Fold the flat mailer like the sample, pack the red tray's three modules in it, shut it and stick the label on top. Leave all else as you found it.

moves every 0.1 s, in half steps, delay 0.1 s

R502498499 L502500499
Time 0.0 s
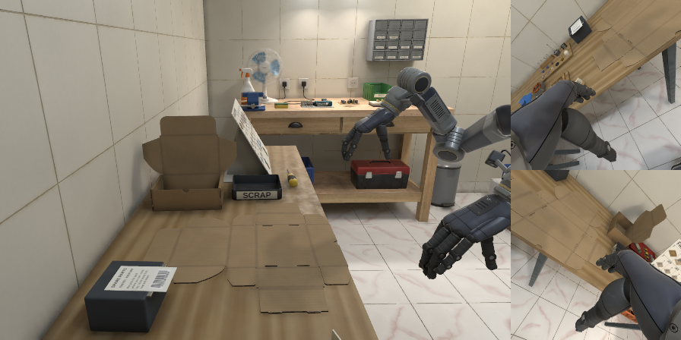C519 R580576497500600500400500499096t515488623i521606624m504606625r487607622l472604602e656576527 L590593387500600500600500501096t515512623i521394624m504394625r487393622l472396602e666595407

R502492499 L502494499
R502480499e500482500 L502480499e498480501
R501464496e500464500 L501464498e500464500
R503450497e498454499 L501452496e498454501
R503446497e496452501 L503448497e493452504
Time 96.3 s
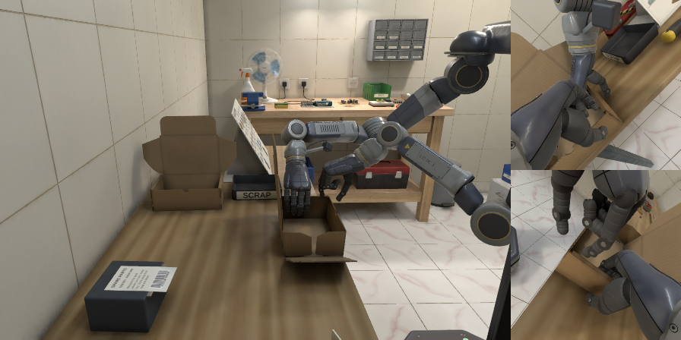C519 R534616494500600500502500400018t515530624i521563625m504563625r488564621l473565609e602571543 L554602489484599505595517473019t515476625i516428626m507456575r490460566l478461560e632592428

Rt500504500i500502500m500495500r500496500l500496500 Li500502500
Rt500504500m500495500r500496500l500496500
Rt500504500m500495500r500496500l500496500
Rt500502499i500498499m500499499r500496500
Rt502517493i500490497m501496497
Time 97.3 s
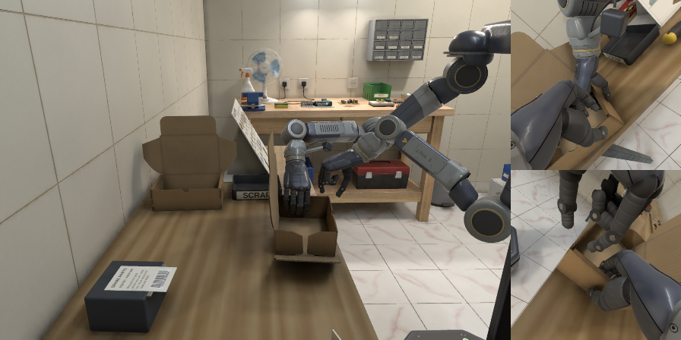C519 R534616495500600500502500400003t516540623i521559624m504557625r488556622l473557609e602571543 L554599489487599504595514473018t515476625i515430626m507456575r490460566l478461560e631591429

R504498499t503532482r500496498
R507496498 L503500497
R507496498
R505498497
hold
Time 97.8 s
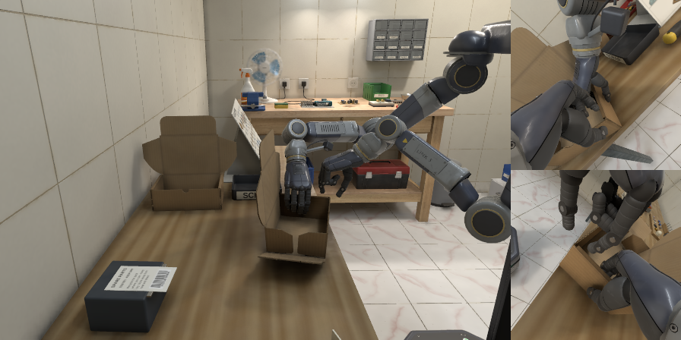C519 R535615494500600500502500400002t518540623i520559624m505556625r488553620l473556609e603571544 L554599488487599504595514473018t515476625i515430626m507456575r490460566l478461560e631592428

Rt501532482i500481491r500498500
L501498496t500501500i500499500
L501482465500510500500t500510500i500491500
L498464427500524500500t500518500i500483500
R501498498500494500500 L494458403502534501500t500519500i499482500
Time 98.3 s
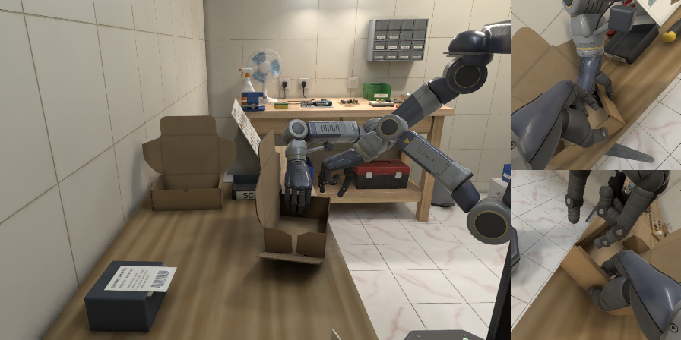C519 R535615494500600500502500400002t517540623i518559624m505556625r488552621l473556609e603572544 L554598486487599504595514471021t515478625i515428626m507456575r490460566l478461560e631592427

R498498499500488500500t500532482i502480491r501497499 L492462397504538501500i500488499
R496498499502486501500 L484474396505542503500
R496500499502486501500t499532483r500499500 L477486397507548506500
R496500501500484500500 L474494396509550506500i500499500
R496498501500484500500i497481491 L471496397511550507500
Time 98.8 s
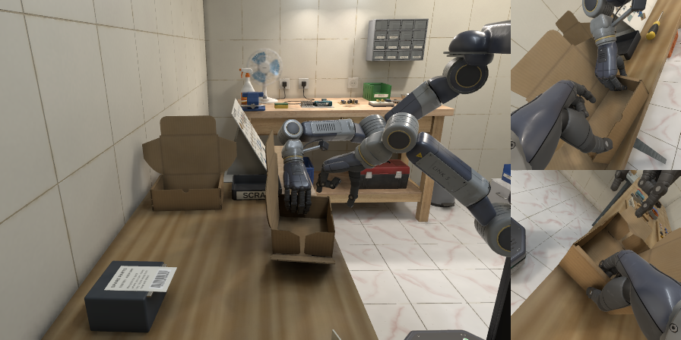C519 R533615495500600500513500401003t518539623i523559624m505555625r488552621l473556609e599569542 L549589456488598514574519436049t515497625i515410625m507456575r490460566l478461560e632593419

R498498499500486500500 L471496399511550507500
R498498499500486500500 L471496399511552507500
R498498501500490500500 L471498397511552507500
Rt498532483i502479491r500500499 L471498397511550507500
L474498402511546507500
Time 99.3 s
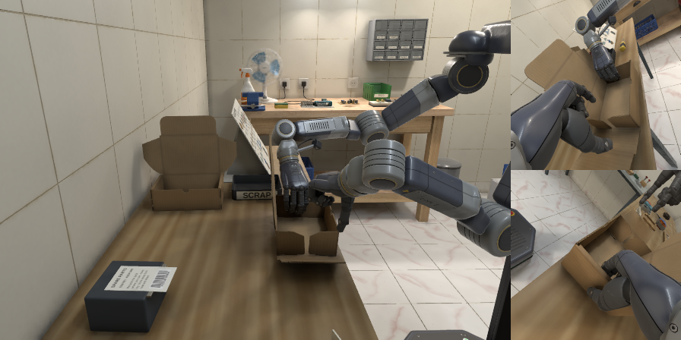C519 R532615495500600500525500403002t517540623i518559624m505555625r488552621l473556609e595564540 L541589429492595530536530412050t515497625i515409625m507456575r490460566l478461560e617586408

L475500407509544506500
Rt498531483r501497499 L481512406507534506500
L490526402505522503500
L498538404506512502500
L501544411504504501500
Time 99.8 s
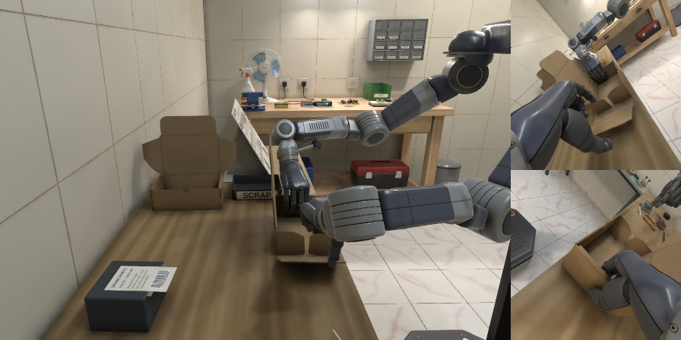C519 R532615495500600500525500403002t516540623i518559624m505555625r488552620l473556609e595564540 L535591405498592539506539408050t515497625i515409625m507456575r490460566l478461560e602568391

L503538433502500501500
L505520466
hold
Rt497531483i502478490r500499500
hold
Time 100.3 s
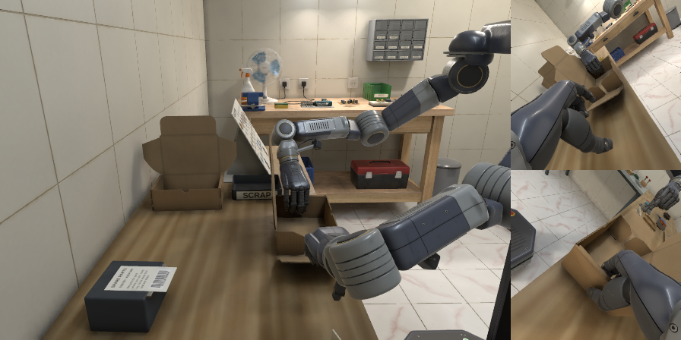C519 R532615495500600500525500403002t516540623i518559624m505555625r488552620l473556609e595564540 L535598390498591541504541409050t515497625i515409625m507456575r490460566l478461560e599557382

hold
Ri498482492
R504498501i497485493r500496498 L505496505
hold
R503498503 L505498505
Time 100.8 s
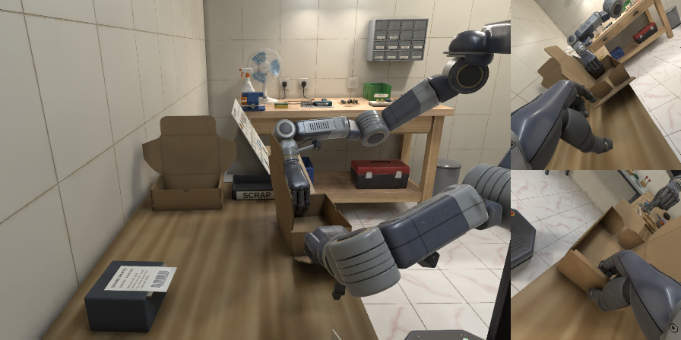C519 R532615495500600500525500403003t516539623i522558624m505556625r487554622l473556609e595564540 L535598391498591541505541409050t515497625i515409625m507456575r490460566l478461560e599558382

Ri498483492r501495498
hold
hold
Rt498532483i501481491 Lt500501500i500499500m499501501
Lt500505500i502494500m499499515r500501505l501500502
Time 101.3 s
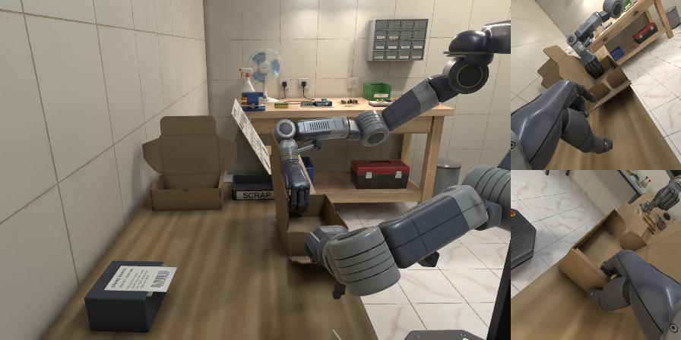C519 R532615495500600500525500403003t515539623i519558624m505556625r488553621l473556609e595565540 L535598391498591541505541409050t515497625i515409625m507456575r490460566l478461560e599559383

Lt500510500i504489500m498484537r499495532l502504516
Ri498484493 Lt500513499i505487499m498451547r496466553l498486541
Lt500510498m499442534r497443548l493453545
Lm500460513r499445524l490436526
Lm500479500r499463503l494449502
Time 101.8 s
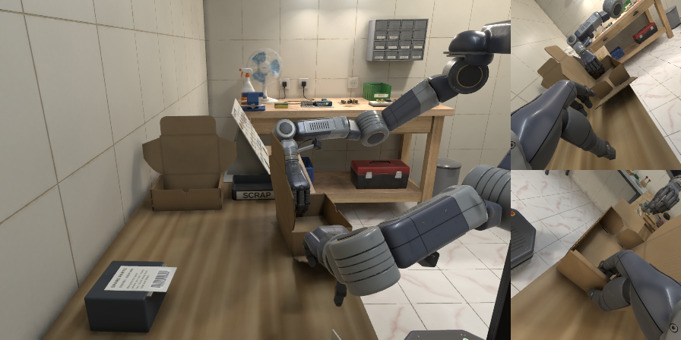C519 R532615495500600500525500403003t515538623i522557624m505556625r488554622l473556609e595565540 L535598391498591541505541409094t515511623i520395625m504407626r487420623l475435608e599559383

Lm500491500r501482498l500479495
Ll501491495
Lm500497500
Lr500499500
Lt500487502i500508501m500508500r500508500l500509504
Lt500483502i500512501m500512500r500512500l500511505
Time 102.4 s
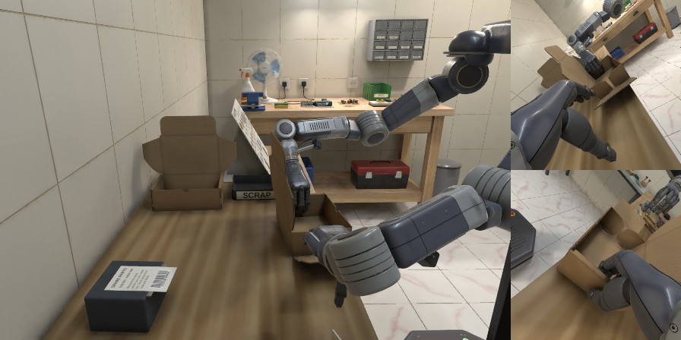C519 R532615495500600500525500403003t515538623i522558624m505556625r488554622l473556609e595565540 L535598391498591541505541409096t515512623i520395625m504394625r488393622l472398604e599559383

Ri498483492r501494497 Lt500485501m500512500r500511500l500511504
Lt500490500i501506499m500512500r500511500l500505501
Lt500498499i501507499m500510500r500510500
Ri500482491 Lt500497500i500503500m500505500r500505500
Li500503500m500503500r500504500
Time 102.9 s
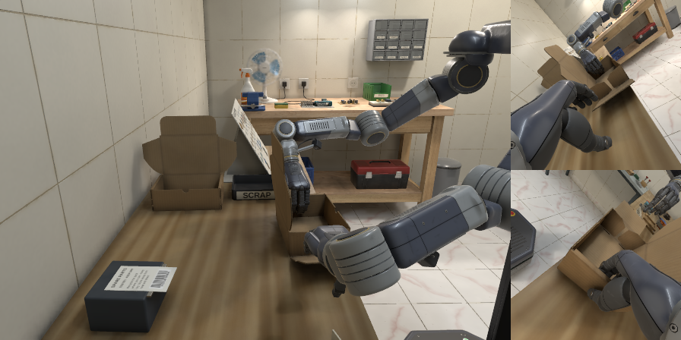C519 R532615495500600500525500403003t515539623i520558624m505556625r488554621l473556609e595564540 L535598391498591541505541409068t515493625i521410626m504411625r488410622l473415610e599559383

Lt500497500m500501500
Ri497485493r500495498 Lt500489500i500505500m500503500
Lt500498500i500500499m500501500
L513510505496496499500t500488499i500506500m500505500r499502500l499498499
Ri498483492r501494497 L532532511492492500500t500504500i500502500m500501500
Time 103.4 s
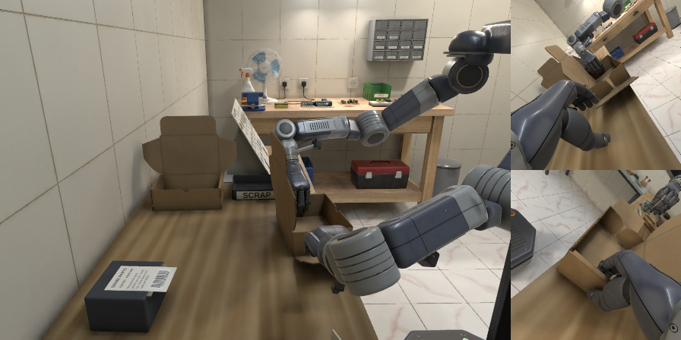C519 R532615495500600500524500403003t515538623i523557624m505556625r488554621l473556609e595565540 L535598391498591541505541409058t515487625i521415626m504415625r488414622l474416610e599559383

L550550515488488499500i500502500m500501500l500502500
L554554516486486498500r500501500l499497499
L542544528490488499500l499496498
L524530543498492499500
L507502553508496502500
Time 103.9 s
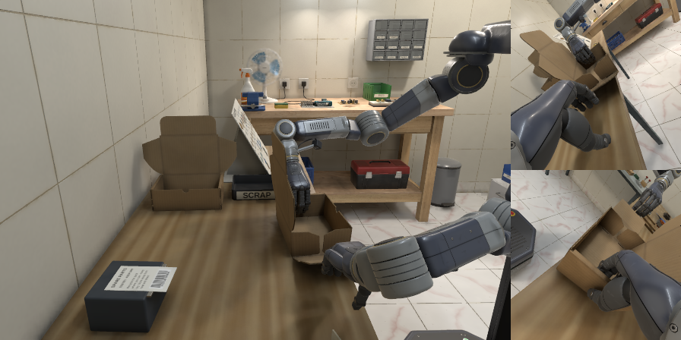C519 R532615495500600500525500403003t515538623i522557624m505556625r487554621l473556609e595564540 L546610395495595531515532406058t515490625i521417625m504417625r487416622l474418611e613578391

L497470551515498504500l499496498
L495450550516500502500l499496498
L496448553512500501500
L495454559
L493460564504500501500
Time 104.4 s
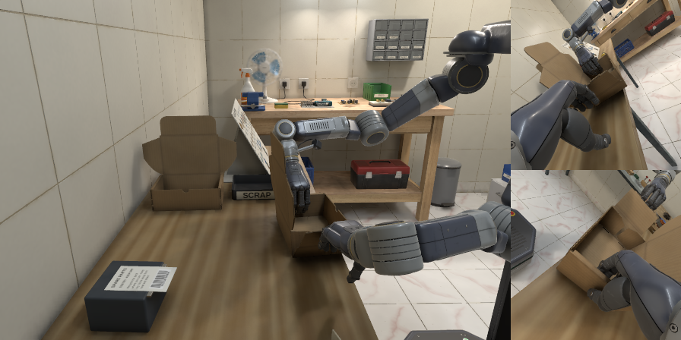C519 R532615495500600500525500403003t515538623i522557624m505556625r487554621l473556609e595564540 L545603409493591541516541410058t515490625i521417625m504417625r487416622l473417611e615582397

L492468568
Rt499532483 L492474570m499499500
L492480568496500499500
L493484564492500500500
L494490556486500498500
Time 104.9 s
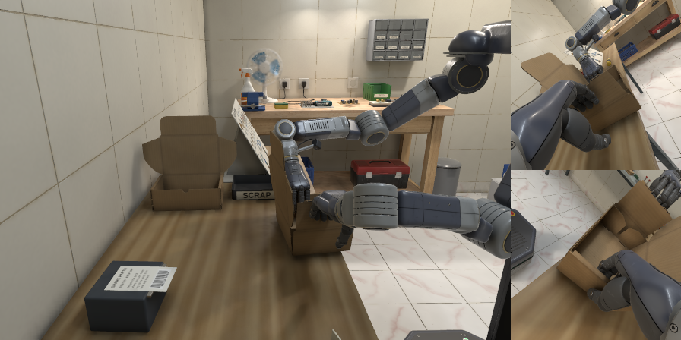C519 R532615495500600500524500403003t515538623i522557624m505556625r487554621l473556609e595564540 L543595427493591541516541410058t515490625i521417625m504417625r487416622l473417611e615584404

L496496548478500496500
L497504543474500495500
L496512538472500497500m501498499
L497518534474500497500
L499520529478500496500i500495501m501497500
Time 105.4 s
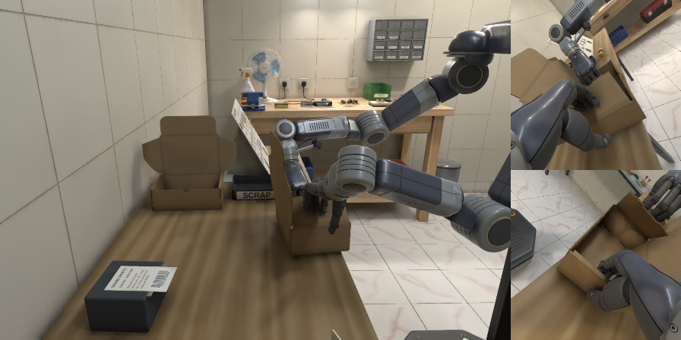C519 R532615495500600500524500403003t515538623i522557624m505555625r487554621l473556609e595564540 L541596439496598522517522404056t515490625i521420625m504418625r487416622l473417611e613583408

L499520520482500497500m500500501
L500520515484500498500i500494501
L501520513486500498500i500495500
L501518511486500498500
L500520506490500497500i500497499
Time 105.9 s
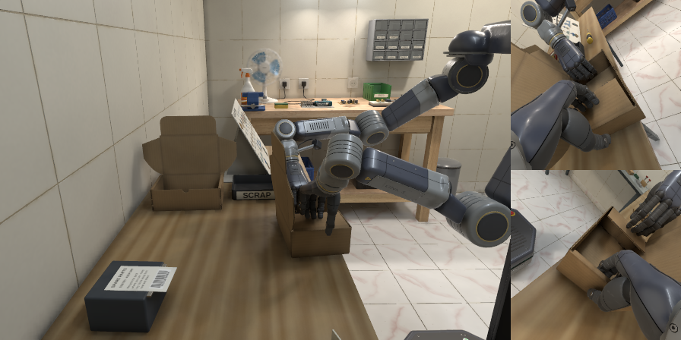C519 R532615495500600500524500403003t515538623i522557624m505555625r487554621l473556609e595564540 L541600444499600506517506402059t515490625i521417626m504416625r487416622l473417611e611582411

L501524502i500501499
L501526502t500497500i500503500m500501500r500502500l499497498
L503524505t500500499i500501500m500500501l499498498
L502522507t500489499i500505500m500503500r500505500l499502498
Rt500532484 L501518504t501475496i500513499m500507499
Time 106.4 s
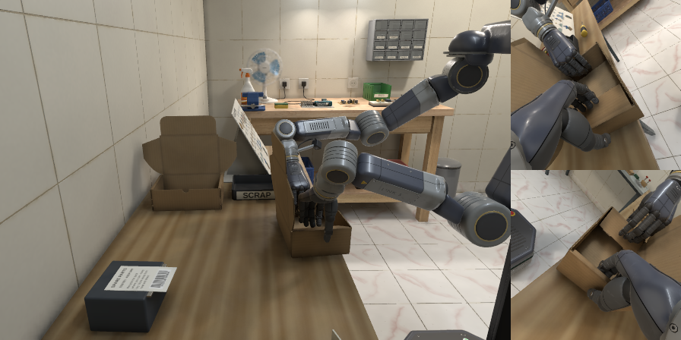C519 R532615495500600500525500403003t515538623i522557624m505555625r487554621l473556609e595564540 L540606445500600501517501402057t515489625i521416625m504418625r487417622l473417611e612583411

L499514502t501479497i500511499r500504500l500503499
L502512501t501493499i500503500m500503500
L502514501t501489498i500505499m500508499r500507500l500507500
L502518499t501488498i500506500m500508500r500507500l500507500
L502520499t501486497i500507499r500506500l500506500
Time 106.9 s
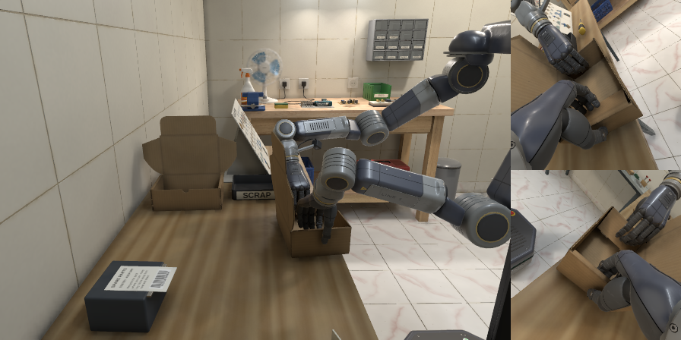C519 R532615495500600500524500403003t515538623i522557624m505555625r487553621l473556609e595564540 L540611446500600501517501402037t515477623i521425625m504424624r487423622l473422609e613583412

L502518499t501484497i500506500m500505500r500504500l500504500
L503514497t501483495i500506499m500505499r500504500l500504500
L503510497t501482495i500505499m500505499r500504500
L503508497498500499500t501482495i500506499m500505499r500504500l500504500
L502504499i500506499m500505500
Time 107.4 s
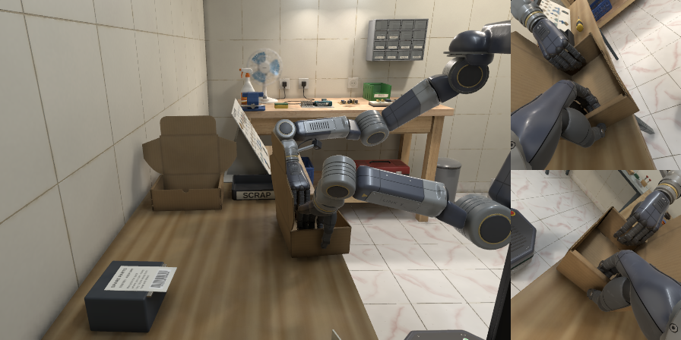C519 R532615495500600500524500403003t515538624i522557624m505555625r487553621l473556609e595564540 L540614445500600500517500402022t515469622i521433624m504432624r487432622l472430609e614584411

R503498497 L503504497496500499500t502483495i499507498m500506499r501504499
L503504497496500499500t502481494i499509498m500507499r501505498l500502500
L503506495496504499500t502480493i499510498m500508498l500502500
L502510494498508499500t502479493i500511498
L502510492504508499500t502478492i500512497m501509498l500502500
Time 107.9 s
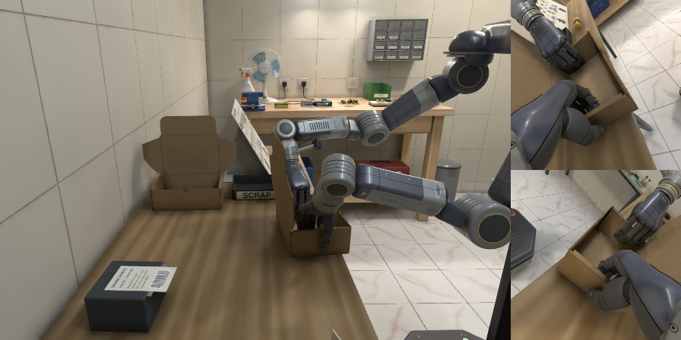C519 R532615495500600500524500403003t515538624i522557624m505555625r487553621l473556609e595564540 L540614444500600498516498401019t516467622i520434624m504433625r488433621l472434609e613584411

L503508490512504501500t502477491i500513496
L503506488518502501500t502476490i500514496m501510497
L503504488522500502500
L505502489522500502500t501476490i499516495m500511496l500501500
L504500493520500503500
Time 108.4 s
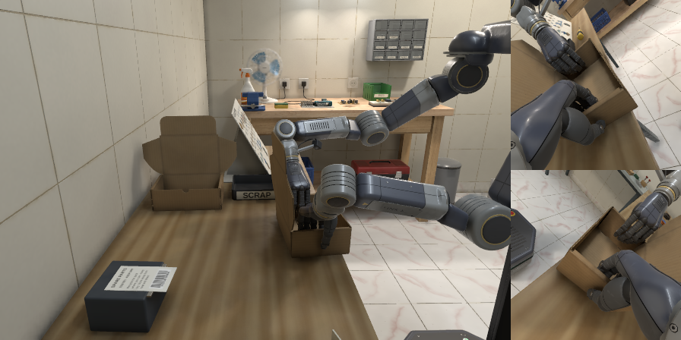C519 R532615495500600500524500403003t515538623i522557624m505555625r487553621l473556609e595564540 L540614443499600508511508401017t517465622i521433625m505433625r488434621l472436609e614584410

Rt501532483i498482491 L503498497t501476490i499519494m500513495r500505499l501502500
L502498501496498499500t501476490i500518494m500513496l501503500
Rt500533483i496483492 L501498502490498499500t501476489i500517494m500511496r500504499
Rt499535482i492486493m500491495 Lt502477489i499515494m500510496l500504499
L501498502500500500500t502476488i499516494m501510496r500502500l500504499
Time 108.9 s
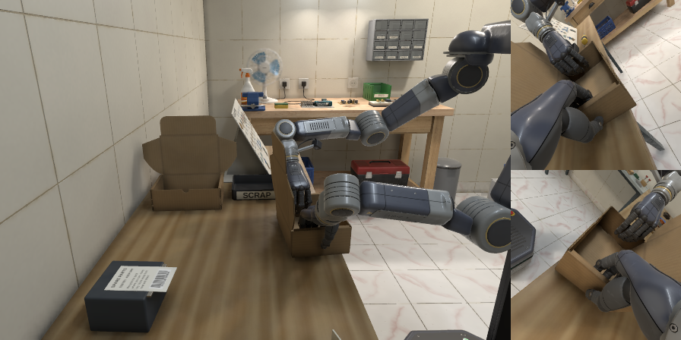C519 R532615495500600500524500403003t517536624i527556623m505554624r488552620l473556609e595565540 L541614442499599514512514402004t516458621i521440624m504440624r488438620l473437609e615585410

Ri497483492 Lt502474487i499516494m501510496
Lt502473486i500517493m501511496r500502500
R502498499500504500500 L493498502500504500500
R502498501500510500500 L482498504500510500500r500503499l501503499
R501498502500514500500 L472498503502514501500
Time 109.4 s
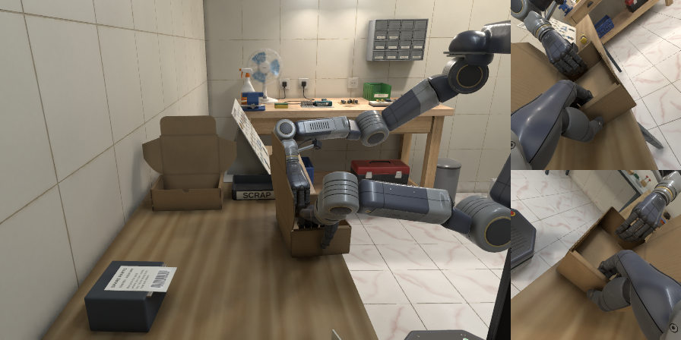C519 R532615495500600500524500403003t515537624i521556623m505555625r488553620l473556609e595565540 L540614442499599514511514402003t516459621i522441624m504441624r488439621l472439609e614584410

R501498502499516502500 L470498505501516502500
R501498502499514502500t500518493i499491496m500495497r501498499 L478500507491512502500
Rt500499500i500499500m500499500r500499500 L489504510477506500500
Rt500499500i500502500m500502500r500502500l500502500 L497506510475502500500
Rt500498500i500503500m500503500r500503500l500503500
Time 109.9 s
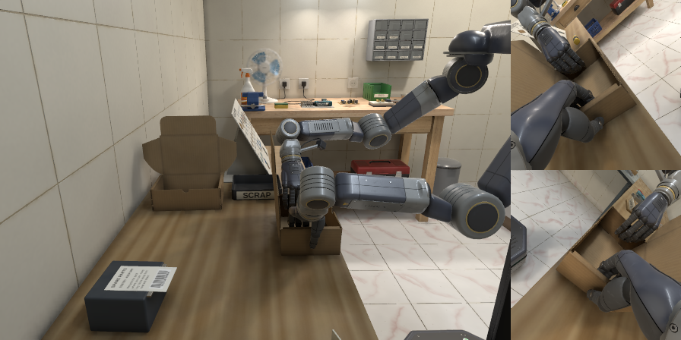C519 R532615496500600501513501401005t515536624i521556623m505555625r488553620l473556609e598568542 L534614443501600506499506400003t517459621i522441624m504441624r488440620l473440608e605577410

Rt500498499i500504500m500505500r500505500l500505500 L501506502496498501500
Rt500494499i500509501m500510500r500509500l500508500
R500488500t500493499i500510501m500510500r500510501l500509500
R500470500t500494500i500507501r500510501l500508500
R499442502t500497501i500502501m499503501l500505500
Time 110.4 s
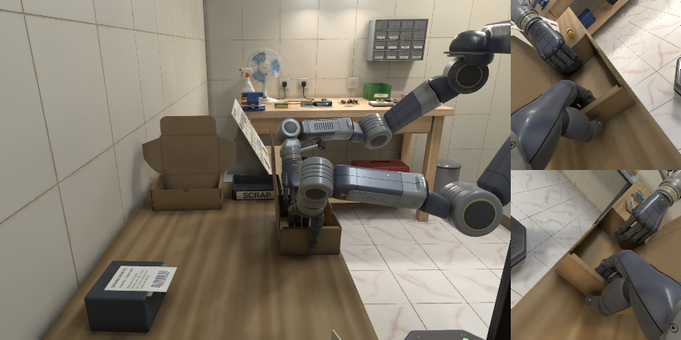C519 R532614496500600500513500401022t515528623i521565624m505564625r488562621l473565609e598567542 L534614443500600500500500400003t517460622i522441624m504441624r488440620l473441608e604577410

R502414501m499501501
R508410494498508499500e490480516
R515424483498522499500t500501500
R521452475498534501500t500499500i500502500m500502500r500503500l500503500
R527480468495544503500 L502506501500500500500
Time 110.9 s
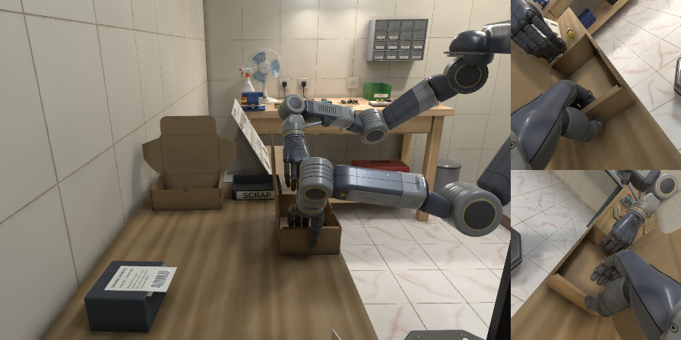C519 R533596495499600500508500400027t515525624i521567625m504568625r488568621l473570609e597564546 L534614443500600500500500400003t517460622i522441624m504441624r488440620l473441608e604577410

R530496464495550503500i500502500r500502500
R531500461496552501500 Lt500473486r500503499
R531500461495552503500
R531500461495550503500
R531498461495550503500
